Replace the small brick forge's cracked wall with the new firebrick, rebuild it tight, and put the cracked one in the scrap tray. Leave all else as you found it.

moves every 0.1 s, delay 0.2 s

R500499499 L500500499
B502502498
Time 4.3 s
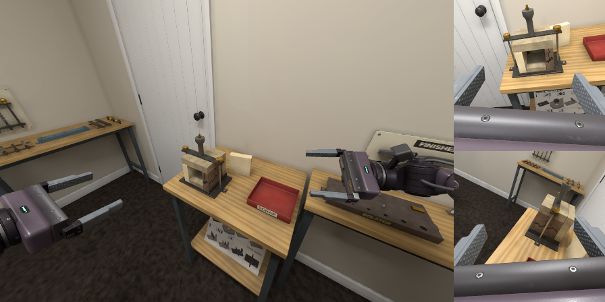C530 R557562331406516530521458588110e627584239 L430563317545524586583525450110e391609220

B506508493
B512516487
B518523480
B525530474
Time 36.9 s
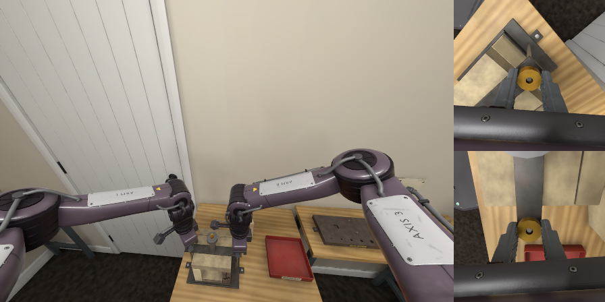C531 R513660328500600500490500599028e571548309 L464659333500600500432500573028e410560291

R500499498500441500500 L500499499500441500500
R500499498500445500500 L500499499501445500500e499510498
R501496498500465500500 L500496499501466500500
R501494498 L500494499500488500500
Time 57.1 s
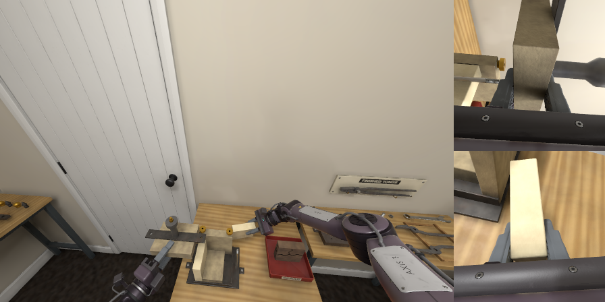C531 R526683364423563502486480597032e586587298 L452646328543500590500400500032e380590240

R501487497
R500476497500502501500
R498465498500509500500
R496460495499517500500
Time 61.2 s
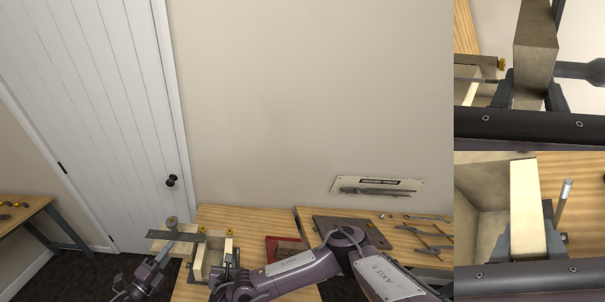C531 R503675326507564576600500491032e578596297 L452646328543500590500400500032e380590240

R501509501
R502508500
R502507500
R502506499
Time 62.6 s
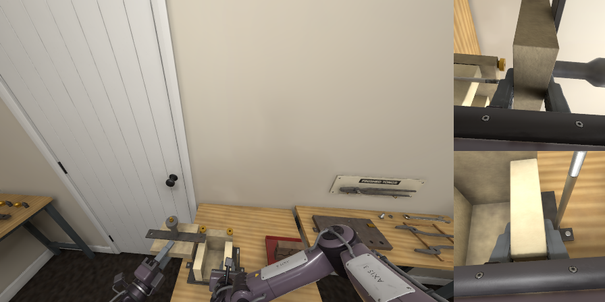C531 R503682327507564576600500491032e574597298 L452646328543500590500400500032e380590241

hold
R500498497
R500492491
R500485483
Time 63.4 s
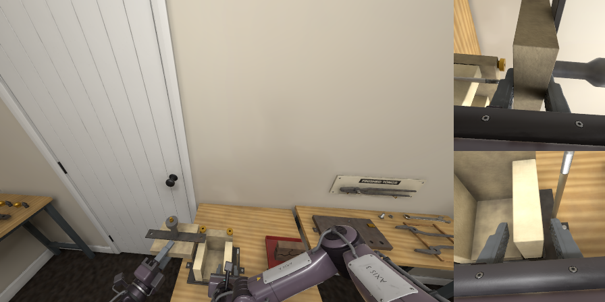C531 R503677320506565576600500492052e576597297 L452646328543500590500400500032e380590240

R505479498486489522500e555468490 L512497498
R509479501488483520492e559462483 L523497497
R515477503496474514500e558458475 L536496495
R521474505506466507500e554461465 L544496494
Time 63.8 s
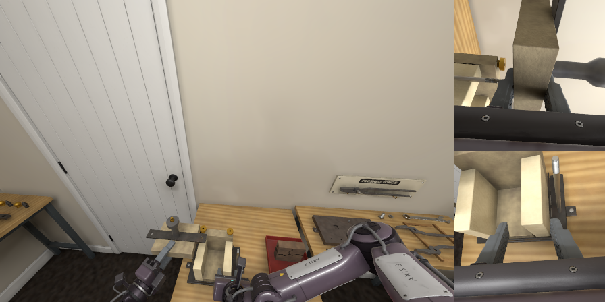C531 R503666314483574565597523499052e593588295 L454646328543500590500400500032e381591241

R529471507517462501500e554468450 L550497493
R536471508524461498500e548474440 L551498493
R541472509526464496500e537476440 L546501494
R542473509524469496500e525478447 L537507495
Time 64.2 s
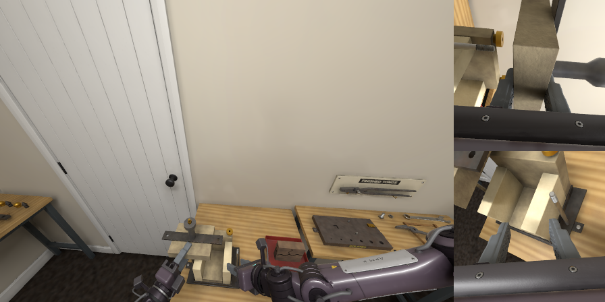C531 R511655316448568552584531545044e617572279 L471646326543500590500400500032e387600245

R533479506518478497500e515483462 L521517497
R521485504512486498500 L507525500
R509493502506493499500 L499526501
L498521500
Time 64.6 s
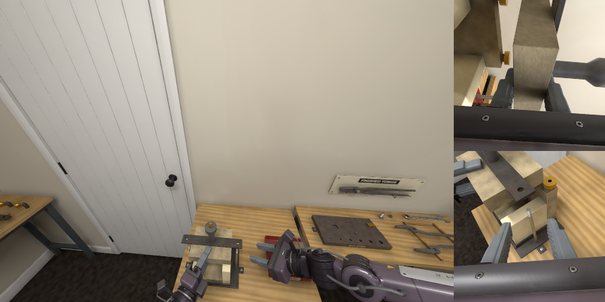C531 R528644321429555544555505583044e629563256 L486651325543500590500400500032e396610249

R499499499 L498510499
L499502499
hold
L500497498
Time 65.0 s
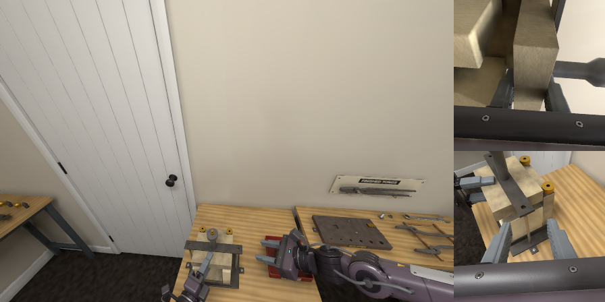C531 R531643321427553542550500587044e630562253 L487661325543500590500400500032e402614248

hold
hold
R498499499
L498497499
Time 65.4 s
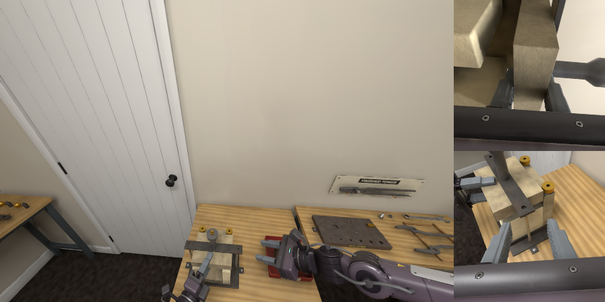C531 R531643321427553543550500587044e630562253 L487661325543500590500400500032e402614248

hold
R499499498
hold
hold
L499498499
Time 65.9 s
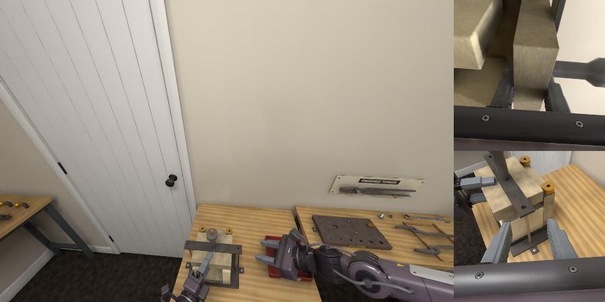C531 R530643321427553543550500587044e630562253 L487661325543500590500400500032e401614248

L498499500501499499500
L498501500
R498499500501499499500 L499504499
R493500505503495492500 L500508498
R487502511505490484500 L500509498e507504503
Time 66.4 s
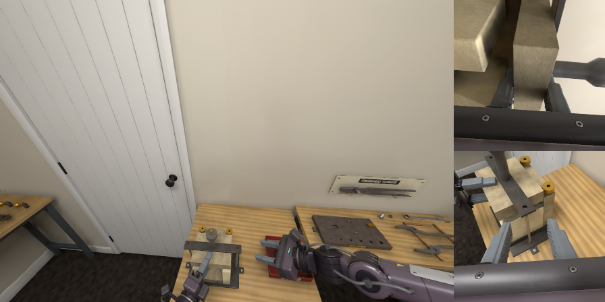C531 R530643321427553542550500587044e630562253 L486662326542500591500400501032e402614248

R479504518507482476500 L499509499
R475506524508475469500 L498506500
R473506528508470467500e456484577 L498502499
R474505527506468467500
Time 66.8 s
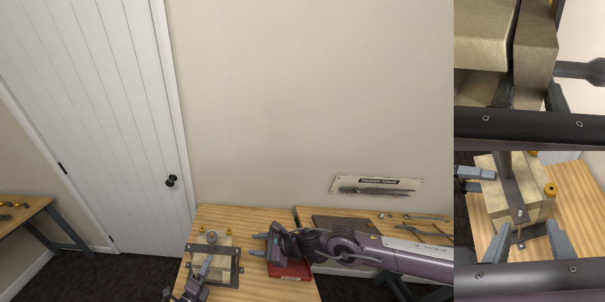C531 R523644328436569533528481594044e626562265 L486667326542500591500400500032e404616249

R476506525504467468500
R477508522502466469500
R479510519500465471500
R481510517499465473500
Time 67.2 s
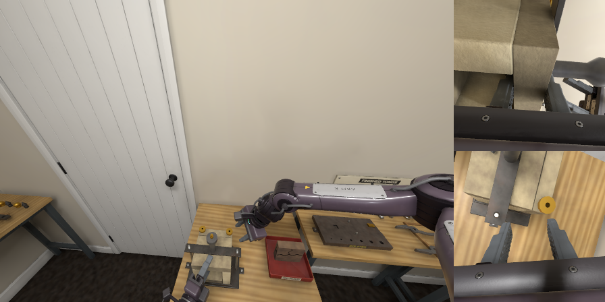C531 R513648340464592514469474591044e603554295 L486667325542500591500400500032e405617248

R484508513498470478500
R488506509497478485500
R494503504498488492500
hold
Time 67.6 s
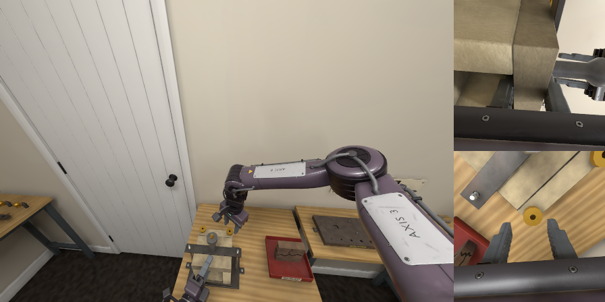C531 R506652348496600502424496565044e568547310 L487667325543500590500400500032e406617247

hold
R502499498500500500500
hold
hold
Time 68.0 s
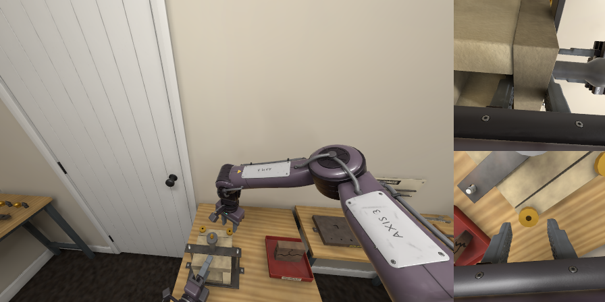C531 R505652349500600500420500560044e559547311 L486667325542500591500400500032e406617248

R500500499
L501499499500500500526
hold
hold
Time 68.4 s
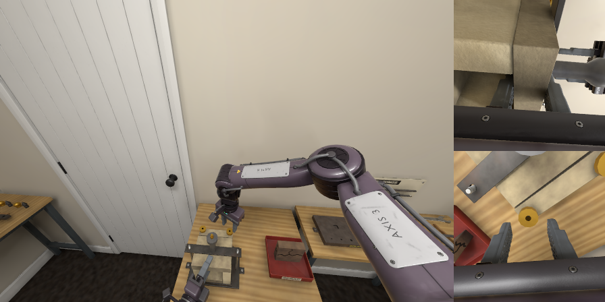C531 R505653349501600500420500560044e559547311 L487667325542500591500400500032e406617248

hold
hold
hold
R501502499 L498500494
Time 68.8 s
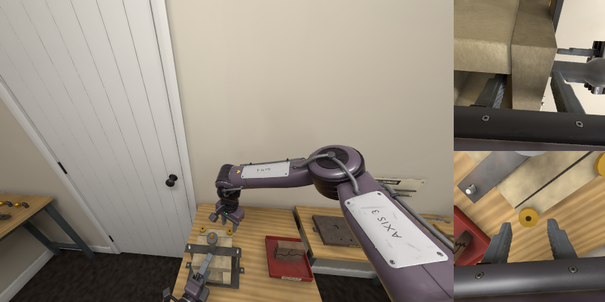C531 R505653349500600500420500560044e559547311 L487667325542500591500400500058e406617248

R501507498 L494500486
R501512498 L489499475
R501516498 L485499465499501499500
R501516499 L483496466493502495500
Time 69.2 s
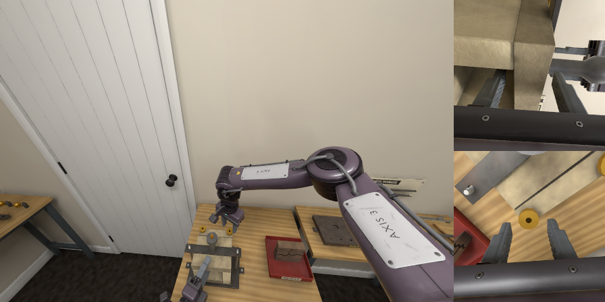C531 R505655349500600500420500560044e558548311 L485667322542500591500400500058e404616247

R500513499 L484490479483506486500
R500509499501500501500 L486486492472509478500e457455501
R501505499 L487483499465510474500e456444501
R502502500500500500471 L489481502460509472500e461441496
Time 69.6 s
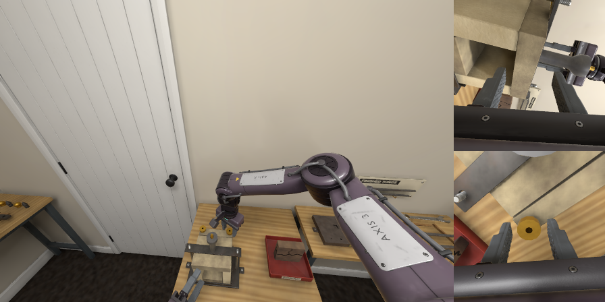C531 R505661349500600500420500560044e557552312 L477665311549510587486403519058e394609241

L490479503457508473500e469443493
R501499498 L490479503455506476486
L490480505454504479500
L491481507452501483500
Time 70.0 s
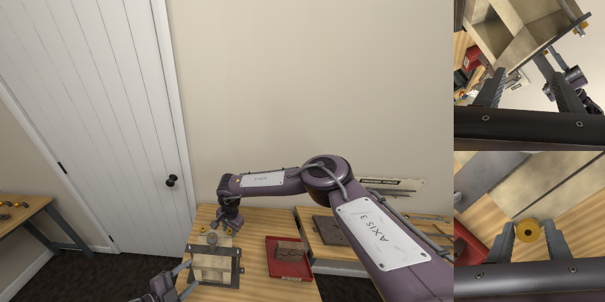C531 R505663349500600500420500560030e557553311 L472656311567534566459443571058e377585239

L491481510450500487500
L492481514449498492500
L495482518449495497500e510496542
R501496499 L498484522450493503500e518498557
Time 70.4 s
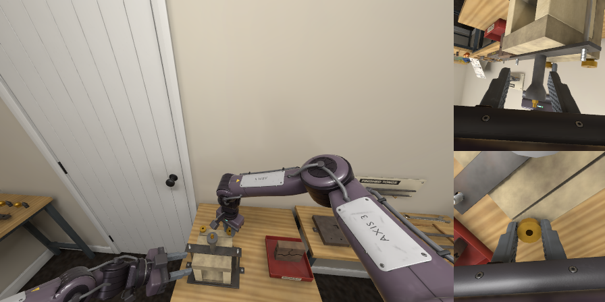C531 R505663349500600500420500560028e557553312 L468649315578553533453515587044e373572239

R501488498 L501487527452490511500e528496567
R502483493500499501500 L504492531456486518500e539492573
R502483482500497500500 L508497534463481525500
R503486471500495500500 L512503535473478531500
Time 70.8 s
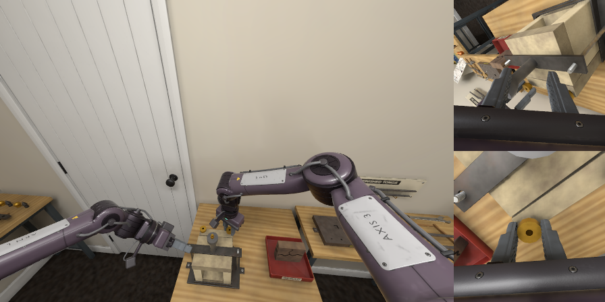C531 R505659348500600501420500560028e558552311 L467643325571570497440563549044e380570259

R503491462500493500500 L513509534484477534500
R508495461500491500500 L513512532493477534500e565481548
R515497470500488500500 L513514531501478532500e565481538
R519499481499488500500 L512513528506481528500e562484529
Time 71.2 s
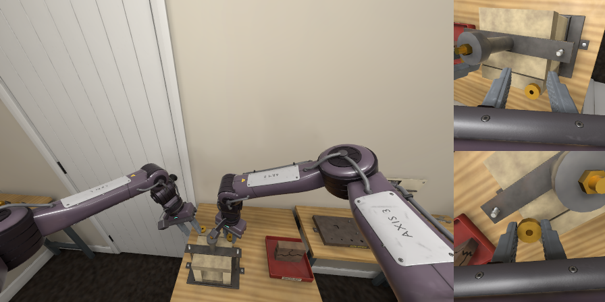C531 R506655335500600501415500552028e564547310 L470646339537592487407538503044e402565285

R516503489499491500500 L510511521507486522500e554491520
R509504495500495500500 L506506515506491514500e538497512
R503502498 L502502506504496506500
hold
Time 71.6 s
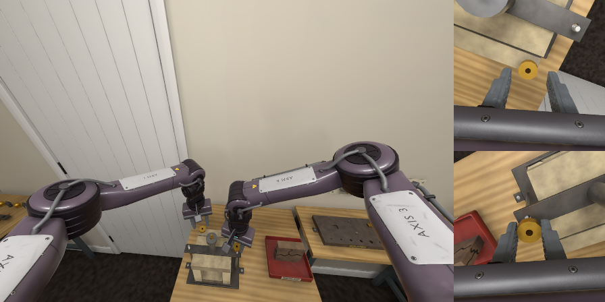C531 R512656328499600500408499539028e570544309 L474652350503600498402502480044e425559298

hold
hold
hold
hold
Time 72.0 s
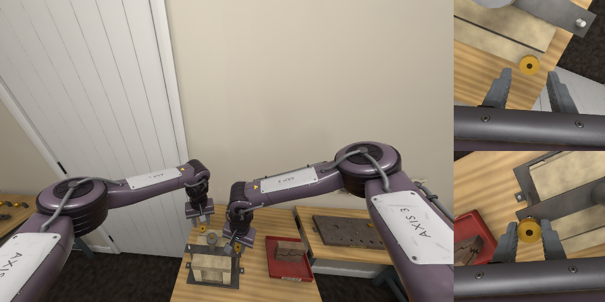C531 R513656328500600500408500538028e572544308 L475652352500600500402500478044e429558298

R502499499 L502501498
R502499499 L502501498
hold
hold
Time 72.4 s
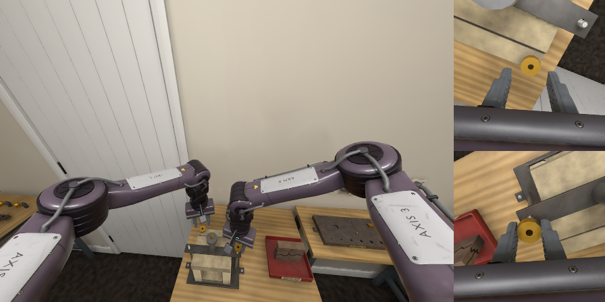C531 R513656328500600500408500538028e572544308 L475652351500600500402500478044e429558298

L499505498
L498511498
L498515498
L498516498
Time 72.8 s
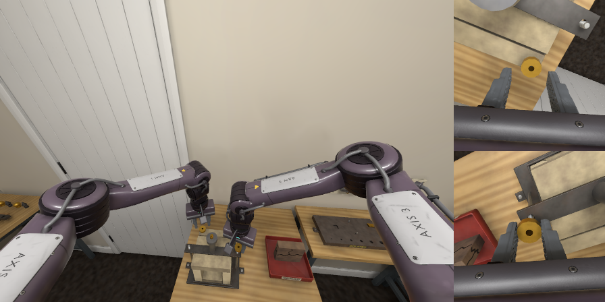C531 R513656328500600500408499538028e572544308 L475654351500600500402500478044e429559299

L499515498499500500500
L499511498
L500506498
L499502498
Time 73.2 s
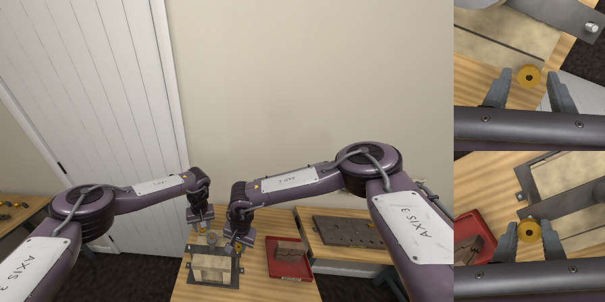C531 R513656328500600500408500538028e572544308 L475661351500600499402500478044e431563298

hold
hold
L500499499
L500499499501500500471
hold
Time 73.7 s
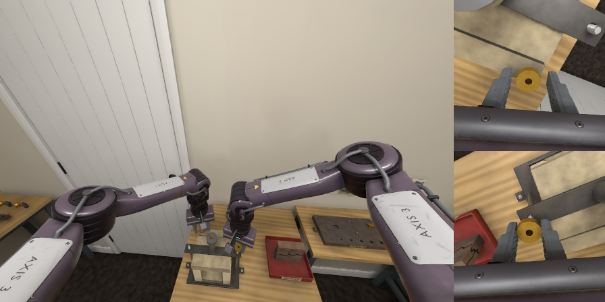C531 R513656328500600500408500538028e572544308 L475662351500600499402500478044e431564298

hold
hold
hold
hold
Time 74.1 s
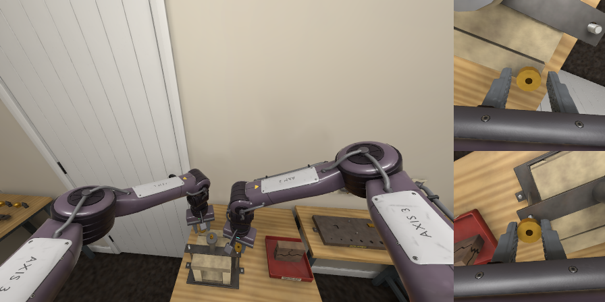C531 R513656328500600500408500538028e572544308 L475662351500600500402500478044e431564298

hold
hold
L500494497
L499484496
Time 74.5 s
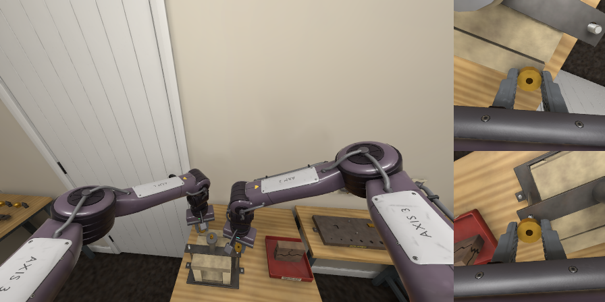C531 R513656328500600500408500538028e572544308 L475662351500600500402500478028e431564298

L498480486
L495483470
L489489460e469494492
L481493460499499500500e468494489
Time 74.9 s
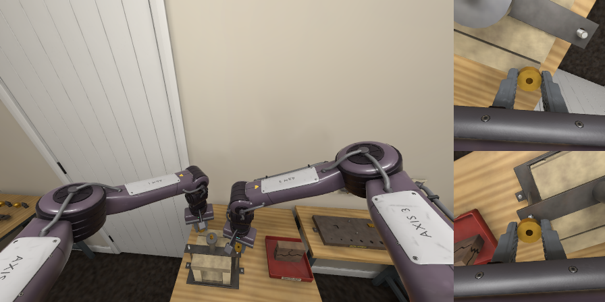C531 R513656328500600500408499538028e572544308 L474656347500600500402500478028e427561298

L478498469
L479502483
L485504493
L494502498
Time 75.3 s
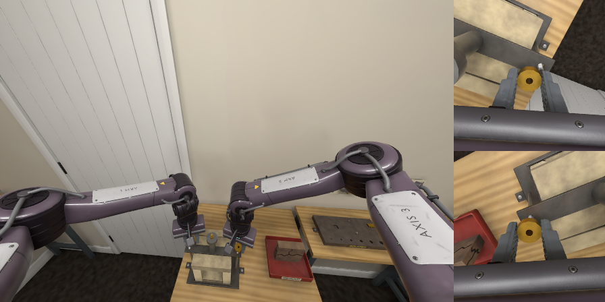C531 R513656328500600500408500538028e572544309 L467654333500600500403500477028e413559293

hold
hold
hold
hold
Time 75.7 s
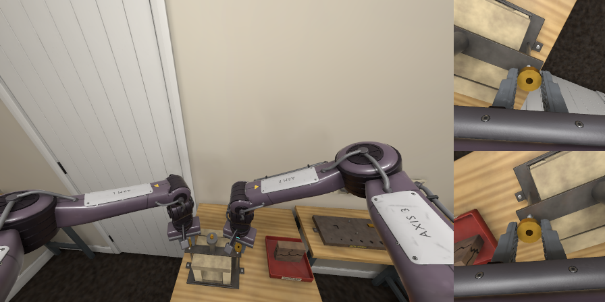C531 R513656328500600500408500538028e572544308 L464656332500600499403500477028e409560291

hold
L499499499
L499498499
hold
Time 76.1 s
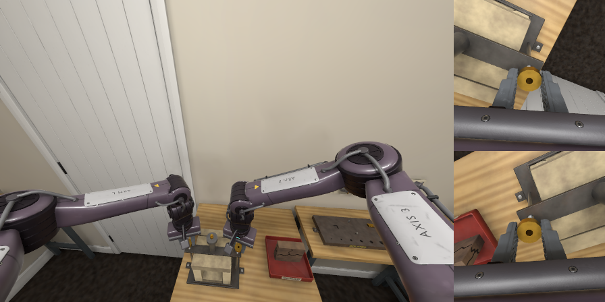C531 R513656328500600500408500538028e572544309 L464655332500600499403500477028e409560291

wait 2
R500500498 L501500499
R499502498 L501502499
R499503498 L501504498
R499503499 L501504498
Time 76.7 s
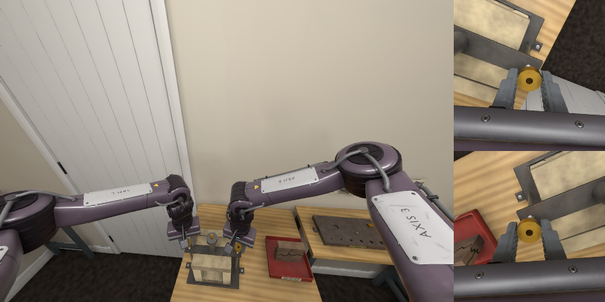C531 R513656328500600500408500538028e572544309 L463655332500600499403500477028e409560291

R500503499 L501503499
R501504498 L500503499
R501504498 L500504498
R500504499 L500504499
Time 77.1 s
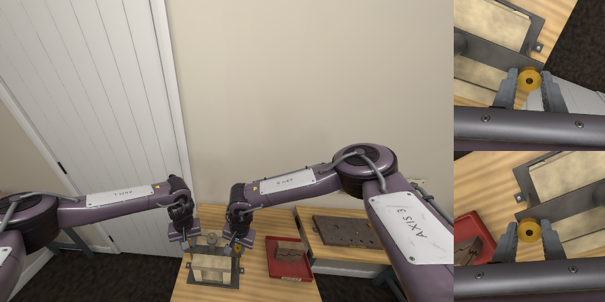C531 R513658328500600500408500538028e571545309 L464657332500600499403500477028e410561291

R500504499 L500503499
R500503499 L501503498
R501502499 L501503498
hold
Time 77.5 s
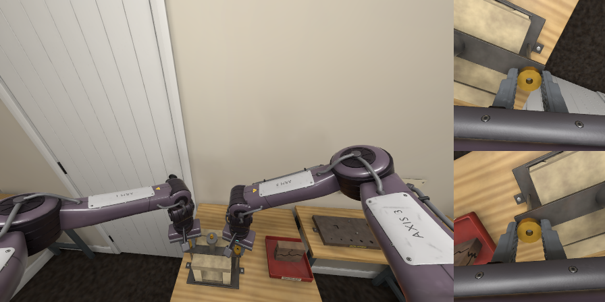C531 R513660328500600500408500538028e571547309 L464659332500600499403500477028e410562291

hold
R500500498500524500500 L500500498500524500500e505494503
R500500498500549500500 L500500499500549500500
R500500498500559500500 L500500499500559500500
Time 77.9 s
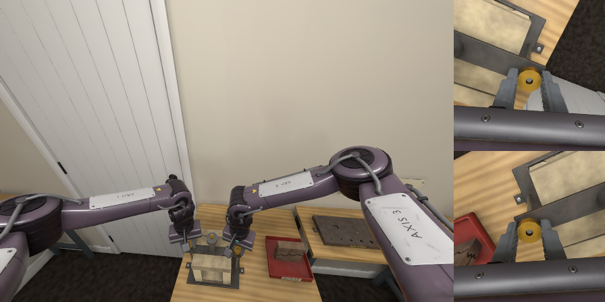C531 R513661328500600500408500538028e571547309 L464660332500600499403500477028e410562291

R500500499500560500500 L500500499500559500500e508485505
R500500499500560501500 L500500499500559499500
R500500499500560501500e505515500 L501500499500560499500
R500500499500560500500 L501500499500560500500
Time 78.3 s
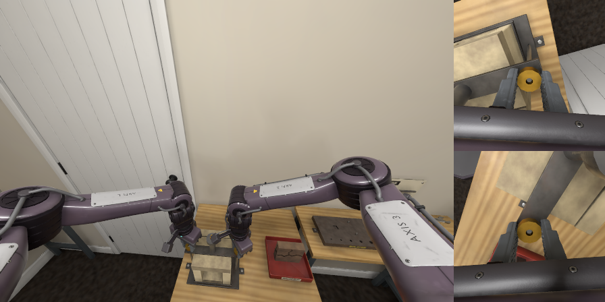C531 R513661328500600500464500593028e574554309 L464661333500600499416500555028e412557293

R500500499500559500500 L501500499500560500500e511486504
R500500499500559501500 L501500499500560500500
R500500499500559501500 L501500499500559500500e512484503
R500500498500560501500 L501500499500559499500e508491502
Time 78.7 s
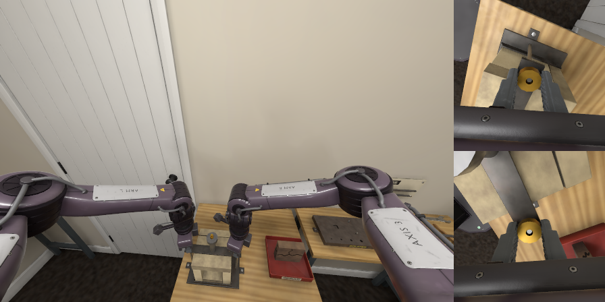C531 R513661328500600500551500586028e576560309 L464660333500600500491500600028e415550294

R500500498500560501500e501510499 L501500499500560500500e504499502
R500500498500559501500e499502500 L501500499500559500500e504502502
R500500498499559501500 L501500499500559499500e502502501
R500500498499560501500e499502500 L501500498499560499500e502503501
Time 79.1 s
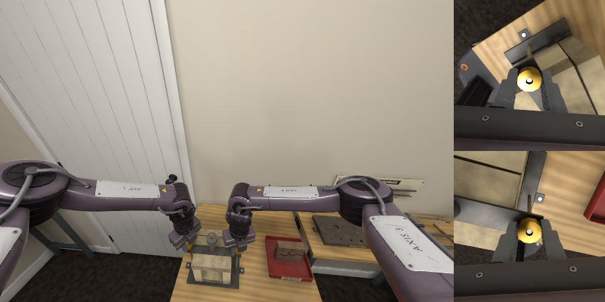C531 R513661328500600501599500514028e578565307 L464660333500600500573500569028e418545294

R500500498500560501500e499501500 L501500498500560500500e502502501
R501500498500559500500e498499501 L501500498500559500500e501501501
R500500498500559501500e499502500 L501500498500559500500e501504501
R500500498500560501500e498499501 L501500498500559500500e500505501
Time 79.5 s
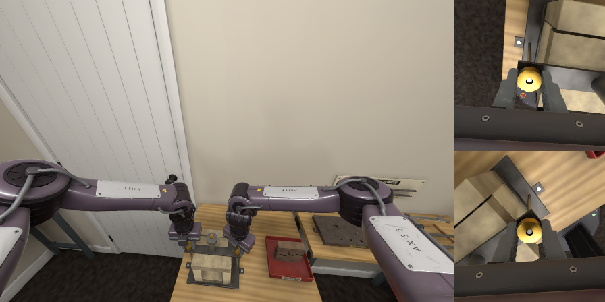C531 R513661328500600500572500431028e578566307 L464660333500600500599500486028e418545294

R500500498500560501500 L501500498499560500500e501503501
R500500498500559500500e498502500 L501500498499560500500e505502502
R500500498500559501500e498502500 L501500498499559499500e503501501
R500500498500560501500e498499501 L501500498499559499500e501502501
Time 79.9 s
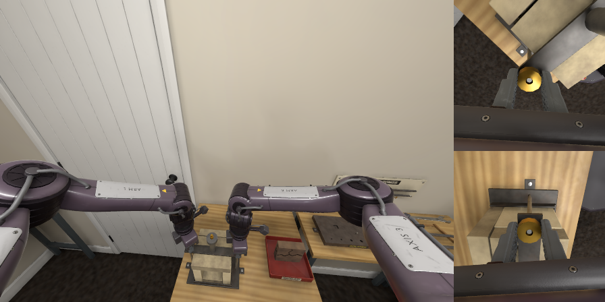C531 R513661328500600500491500400028e579566307 L464660332500600500551500414028e418546294

R500500498500560500500e498501500 L501500498500560499500e503500501
R500500498500559500500 L501500498500560499500
R500500498500555501510 L500500498499555500510
R500500498500535501509 L500500499500535500509
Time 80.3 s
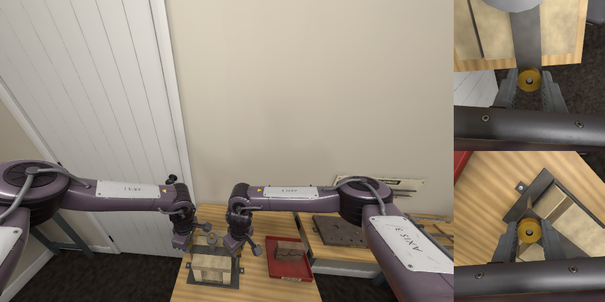C531 R513661328500600501416501445028e578566307 L464660332500600500464500407028e418545294

R500500498500513500500
hold
L500500499500500500500
L500499499
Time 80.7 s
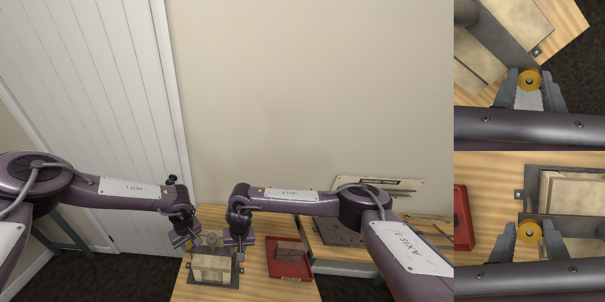C531 R512661328500600501400500495038e579570307 L464661332500600500422500438028e421541295

R501499499500496500500e499496501 L500499499500496500500
R501499499500475500500e498492502 L500499499500475500500
R499498499500452500500 L500499498500452500500
R499499499500442500500 L500499498500442500500
